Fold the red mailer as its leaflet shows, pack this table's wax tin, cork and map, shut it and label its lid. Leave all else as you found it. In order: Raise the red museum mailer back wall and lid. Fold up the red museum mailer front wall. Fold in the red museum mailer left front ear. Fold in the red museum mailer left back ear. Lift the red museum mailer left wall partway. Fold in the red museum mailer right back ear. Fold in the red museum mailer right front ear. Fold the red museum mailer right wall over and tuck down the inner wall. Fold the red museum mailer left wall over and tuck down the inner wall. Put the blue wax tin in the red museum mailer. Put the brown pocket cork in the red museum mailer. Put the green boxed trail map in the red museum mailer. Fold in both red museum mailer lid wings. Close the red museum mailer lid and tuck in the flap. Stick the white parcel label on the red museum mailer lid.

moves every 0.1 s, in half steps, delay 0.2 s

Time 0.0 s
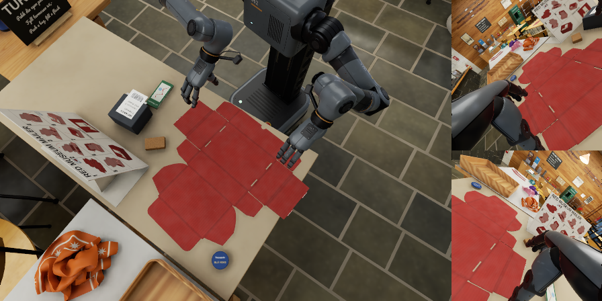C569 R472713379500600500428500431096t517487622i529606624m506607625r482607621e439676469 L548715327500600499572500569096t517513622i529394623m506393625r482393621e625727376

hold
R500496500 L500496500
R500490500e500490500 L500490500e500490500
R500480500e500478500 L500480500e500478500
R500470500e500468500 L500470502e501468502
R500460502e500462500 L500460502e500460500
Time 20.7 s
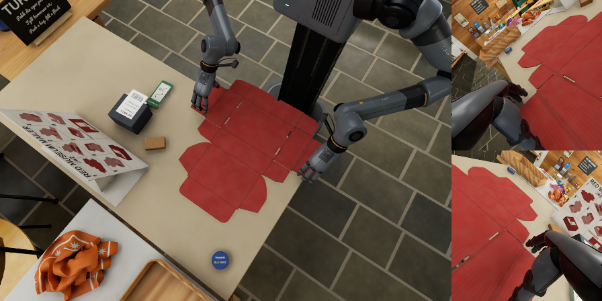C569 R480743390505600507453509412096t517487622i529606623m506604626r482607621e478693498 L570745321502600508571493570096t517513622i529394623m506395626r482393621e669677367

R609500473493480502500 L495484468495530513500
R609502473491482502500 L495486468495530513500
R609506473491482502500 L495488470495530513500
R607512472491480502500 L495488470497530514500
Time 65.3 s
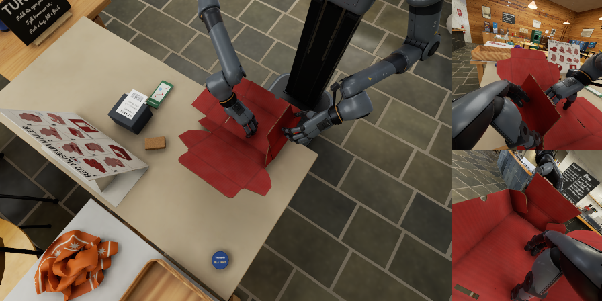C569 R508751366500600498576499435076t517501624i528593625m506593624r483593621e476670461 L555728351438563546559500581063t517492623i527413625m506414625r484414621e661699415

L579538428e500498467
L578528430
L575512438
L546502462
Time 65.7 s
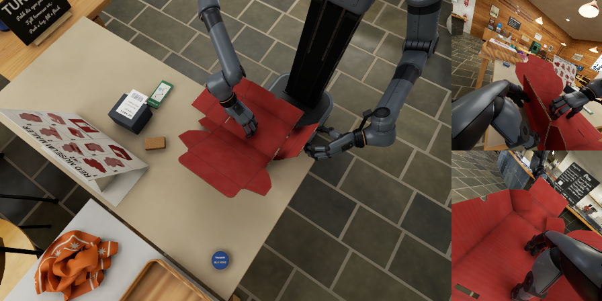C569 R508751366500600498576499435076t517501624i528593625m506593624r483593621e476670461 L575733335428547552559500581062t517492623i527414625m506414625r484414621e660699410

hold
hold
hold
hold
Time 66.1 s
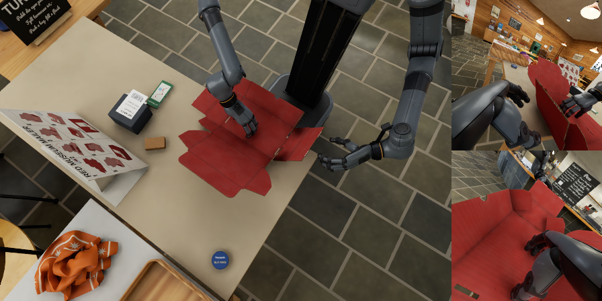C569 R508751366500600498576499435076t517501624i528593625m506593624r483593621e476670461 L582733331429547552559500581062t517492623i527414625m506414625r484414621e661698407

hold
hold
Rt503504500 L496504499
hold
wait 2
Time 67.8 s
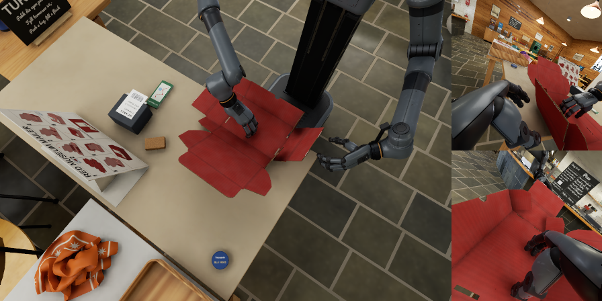C569 R508751366501600498575499434072t518504624i528593625m506593625r483593621e477672462 L581733331429547552559500581062t517492623i527414625m506414625r484414621e661698407

Rt499497500e537554515
Re542552512
Re543548508
hold
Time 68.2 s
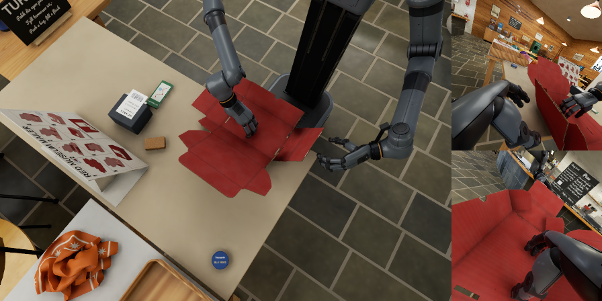C569 R508751366501600498575498434075t517501624i528593625m506593625r483593621e484683466 L581733331429547552559500581062t517492623i527414625m506414625r484414621e661698407

hold
R498504501 L499496498498502500500
R498478501 L501470496494506499500t500506500i501494500m500494500r499494500
R497448505504506501500t500503500i500497500m500498500r500497500 L505440495486514497500t500507500i501493500m500493500
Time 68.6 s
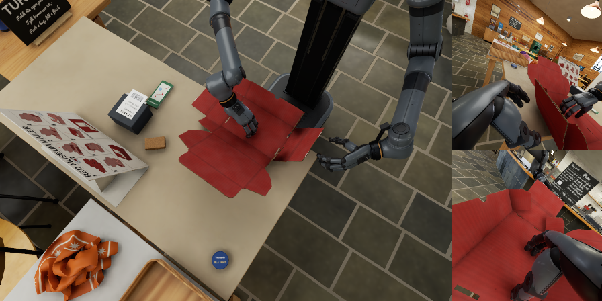C569 R508751366501600498575498434076t517500624i528593625m506593625r483593621e487686467 L581733331429547552559500581062t517492623i527414625m506414625r484414621e661698407

R490424524505530497500t500505500i499494500m500496499r500495500 L501428494476528496500
R484422550506556491500t500505500e488504585 L492432498468538494500m500498500r500498500
R476430564507568487500t500505500i500496500m500495499r500496500e498508602 L471448508465542494500
R471440571508570485500t500504500i500497500m500499500e505506606 L450468519463542493500
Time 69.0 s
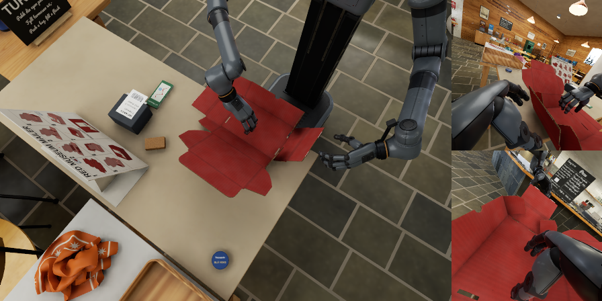C569 R506739369502600501565500424069t517504624i527589625m506590625r484589621e484685477 L582721329438556555570508570075t517499623i528408625m506407625r483408621e664695400

R463456577507570487500t500511500i500494500m500497500e515504609 L439486522463542493500
R459472583507570487500t500502500i500498500m500499500 L435494521465542494500
R461480585507570487500t500498500i500501500 L435494523465542494500
R461482583507570487500 L434496525463540491500
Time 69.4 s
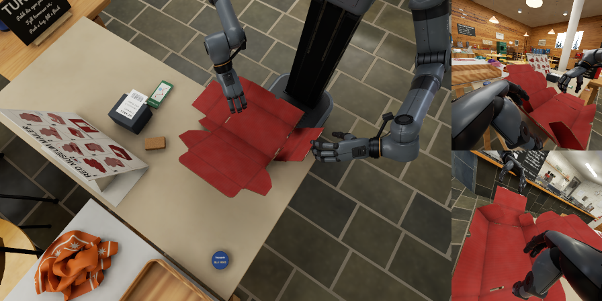C569 R500727385513599502518499402058t517511624i527584625m506587624r484587621e487686500 L572716333459574554589519541076t517499623i528407625m506407625r483408621e660693389

R459484583507572487500 L431496529463540491500r500499500
R461484575507566487500 L427494528465542494500
R475490545506542493500 L428494526465542494500
R490498516 L430500526463542493500
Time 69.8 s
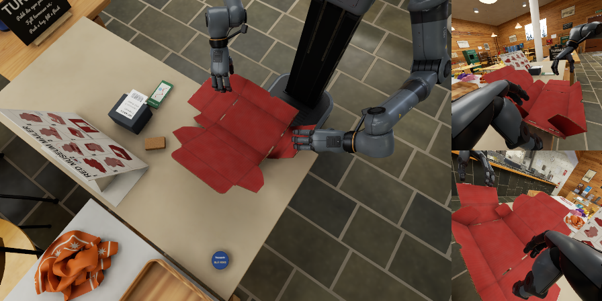C569 R492723403523597497467505406062t517508624i527586625m506587624r484587621e497686519 L558715338479589541598520506076t517499623i528407625m506407625r483407621e652691378

L432514525463540493500
L436528526465540494500
L445540524465542494500
R503504503499502498500 L454548522466540494500
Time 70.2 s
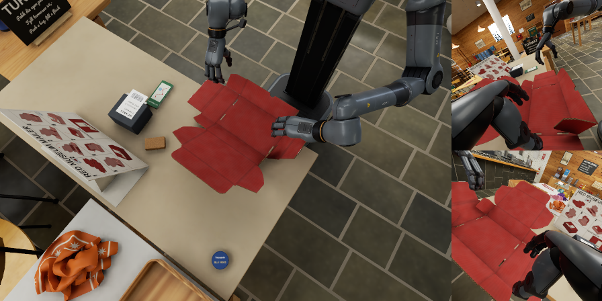C569 R490722407524597495456507411062t517507624i527586625m506587624r484587621e498686520 L543717343494598519595511470076t517499623i528407625m506407625r483407621e640689369

R510530511488516489500 L462556520478524497500
R516558518479530483500 L470564522
R521570526474536479500 L477568519
R522572528472538479500 L484570517
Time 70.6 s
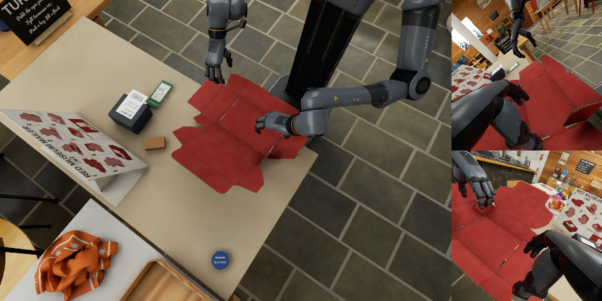C569 R491727408529595488449505414062t517507624i527586625m506587624r484587621e507688525 L534729347501600500586499448076t517499623i528407625m506407625r483407621e632689368

R522576528475538477500 L490574508
R523572522475538477500 L497574503
R520554503474538479500 L500558500
R514530483476536480500 L500542500
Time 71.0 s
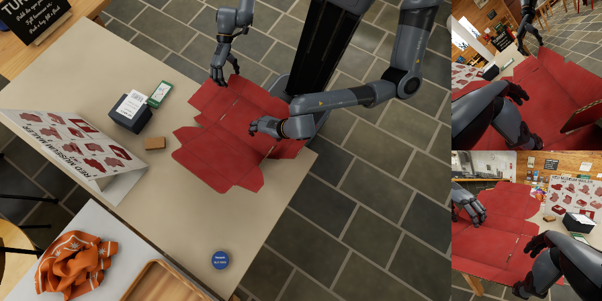C569 R496742412537584461428500431063t517506624i527586625m506587624r484587621e532692531 L530745349501600500586500449076t517499623i528407625m506407625r483407621e629692372

R493500468483520486500t500502500 L500532498
R475482459490502491500 L500526500
R469474449495492497500t501506500 L502526500
R477472443498488500500t502509501 Lm500498501
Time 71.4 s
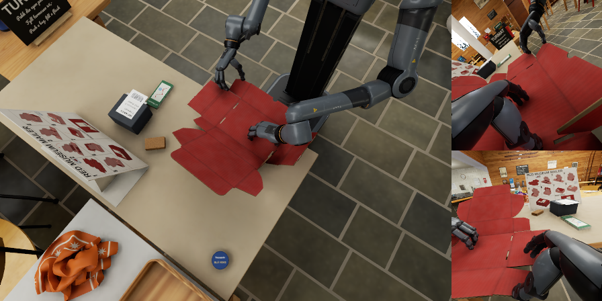C569 R497745409537572442416500446068t515502623i527586625m506587624r484586621e540696527 L530751349499600499586500449076t517500623i528407625m506409624r483407621e628693373

R493472437500486500500t503511501 Lt499497501m500497501
R506476433500486500500t503513501 Lt499496501
R517484436500486502500t503516500 Lt499495501m500497501
R528494443500486502500t503518500 Lt500494501m500497502
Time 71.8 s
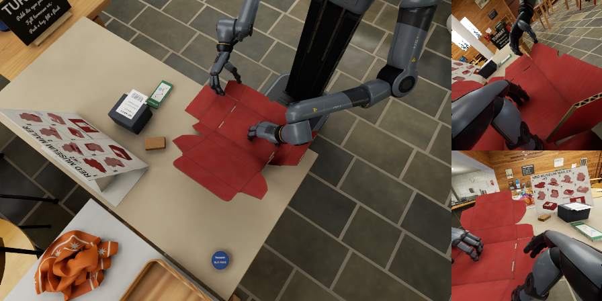C569 R495738397545570445422501437072t516498623i527586625m506587624r484586621e528698521 L530751349499600499586501449078t517503623i528407625m506408624r483407621e628693373

R537504449500488502500t502520500
R539506456498490501500t500507500 Lt500493501
R538504472500490502500t499495500 Lt500492501
R533506483500490502500t498492500 Lt500495500i500501500m500500501
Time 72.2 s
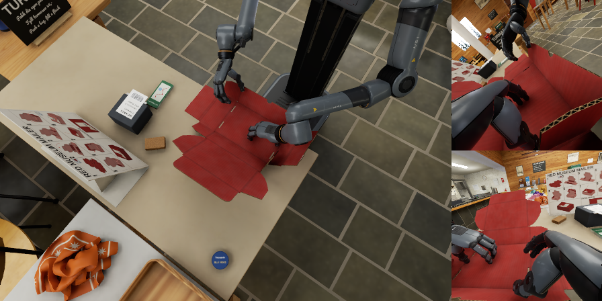C569 R503737387550570450429501430054t518516623i527586625m506587624r484586621e525701514 L530751349499600499586501449079t517502623i528407625m506406624r483407621e628693373

R519506490 Lt500494501i500503501m500502501
R507504496 L504526501t500490501i500505500m500504500
Lt500490501
L504526501i500504500
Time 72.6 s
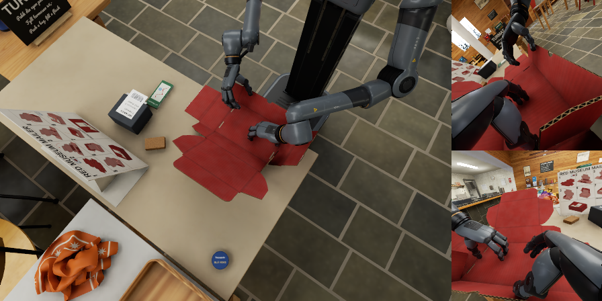C569 R508738385552571452432500427061t517508623i527586625m506587624r484586621e525702513 L530751349499600499586501449078t517502623i528408625m506407624r483407621e628693373

R497502495 Lt500490501
L506524499t500491501i500502501m500502501
R492502498504500499500 Lt500494501r500505500
R463500516521498499500 Lt500495501i500501501m500501501r500499500
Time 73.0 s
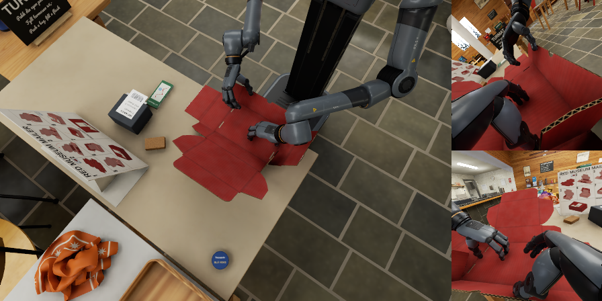C569 R508738386552571452432500427062t517508623i527586625m506587624r484586621e525702513 L530751349499600499586501449077t517502623i528409624m506407624r483407621e628693373

R430498533538496497500 Li500501500r500499500
R414498539546496497500 Lt500493501i500502500
R410500540546496497500 L504526501t500489501i500504500m500503501
R409498538535490500500 Lt500488501
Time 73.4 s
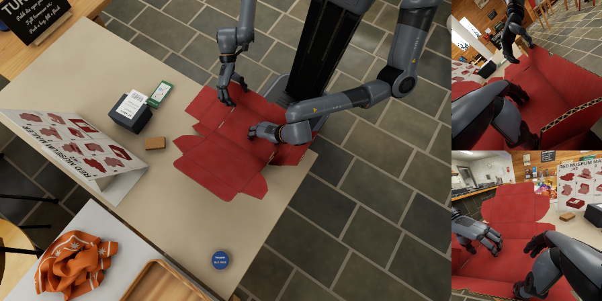C569 R498738391553578466433514427062t517508623i527586625m506587624r484586621e512699511 L530751349499600499586501449077t517501624i528409625m506407624r483407621e628693373

R409496529524486502500
R408498505518484502500 Lt500489500i500505500m500504500r501507500
R413502477516482504500
R422508448514484501500 Lt500490501
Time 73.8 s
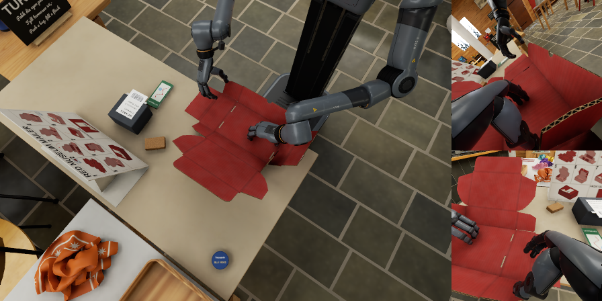C569 R479737400555583489438531428062t517508623i527586625m506587624r484586621e496692507 L530751349499600499586501449077t517501624i528409625m506407624r483407621e628693373

R431510430511486498500 Lt500491501i500504501m500503501
R434512422504490491500 Lt500493501i500503501m500502501
R443518422498492483500 Lt500494501i500502501
R471524423494494480500 Lt500495501i500501500
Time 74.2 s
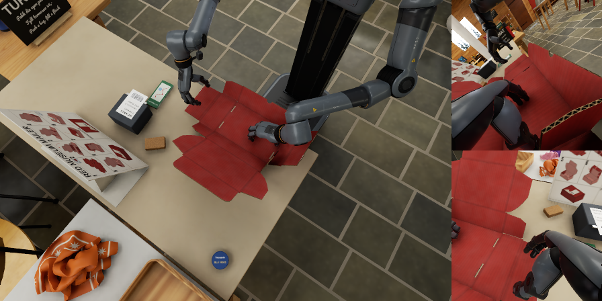C569 R463738389556583503448538424062t517508623i527586625m506587624r484586621e485687485 L530751349499600500586501449077t517502623i528409625m506408624r484414621e628693373

R506528423494496482500 Lt500496501m500501501
R545522435495498488500
R566510456497500495500
R558504500497502495500
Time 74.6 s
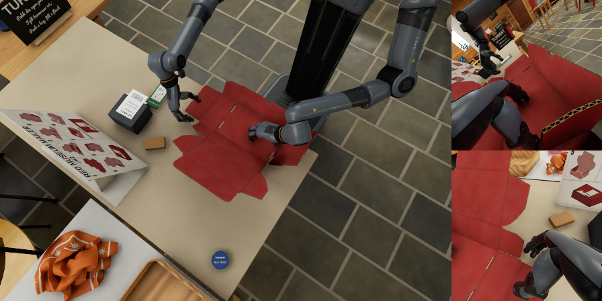C569 R460742373567574503457542420062t517508623i527586625m506587624r484586621e486685466 L530751349499600500586501449077t517502623i528410625m506408624r484414621e628693373

R550504531496504491500m500501501 Li500498500r500495500
R533496543495508486500 Lm500498500r499493500
R532486537492508484500 Lt499496500
R538478523491506486500
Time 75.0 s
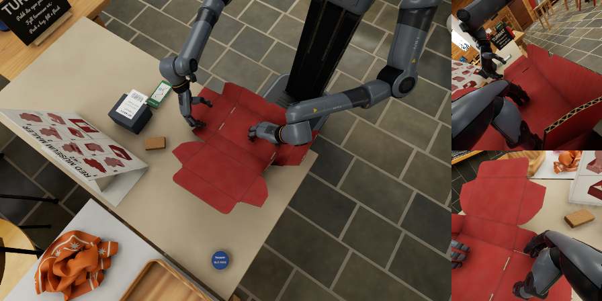C569 R473742376572570498457542420062t516508623i527586625m506586625r484586621e489690476 L530751349499600499586501449076t518503624i527411625m506410624r484410621e628693373

R543476508492506490500 Lm500498501
R548482495486504497500
R551490484480500506500 Li500498500
R549498475479500509500
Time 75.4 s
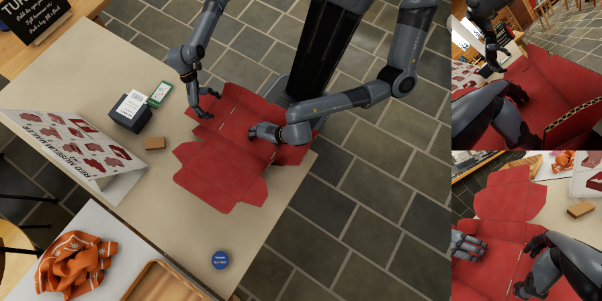C569 R481737379576565491456540419062t516508623i527586625m506586625r484586621e494695486 L530751349499600500586501449076t518503623i527410625m506409624r483407621e628693373

R543506467481500510500
R536514463481500510500
R525516465484500508500
R512512476490500506500
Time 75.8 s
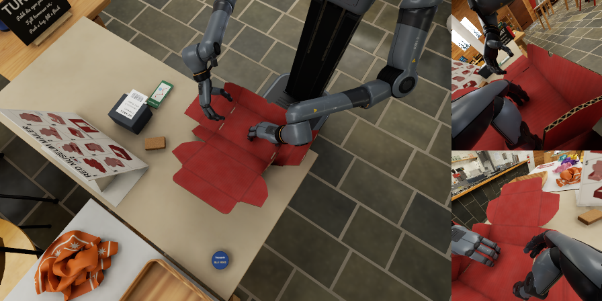C569 R492737372570568479454522414062t516508623i527586625m506586625r484586621e501699488 L530751349499600500586501449076t518503623i528410625m506409624r483407621e628693373

R498506493497498503500
R460494528510490511500
R424482558522482522500
R409472571526476527500
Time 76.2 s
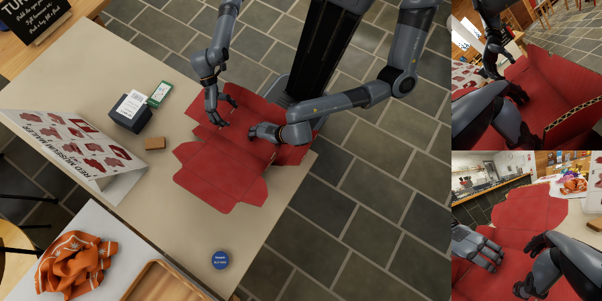C569 R491738372567572480455518412062t516508623i527586625m506586625r484586621e500698488 L530751349499600500586501449076t518502623i528410625m506409624r483407621e628693373

R414474568527476525500
R445484540517486514500
R478496513507494506500
R496502499
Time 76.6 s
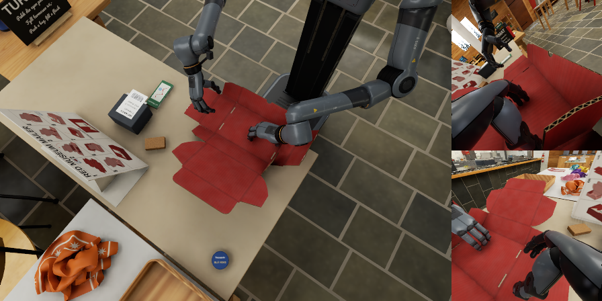C569 R475733386555583501464525410062t516508623i527586625m506586625r484586621e489690491 L530751349499600500586501449076t518503623i527410625m506409624r483407621e628693373

hold
hold
hold
R497504495
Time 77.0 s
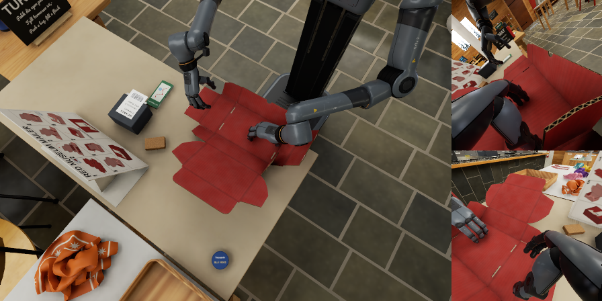C569 R475733386554584503465526410062t516508623i527586625m506586625r484586621e488689491 L530751349499600500586501449076t518503623i527410625m506409624r483407621e628693373

R495506495
hold
hold
R466500506506508501500
R433500513514514503500
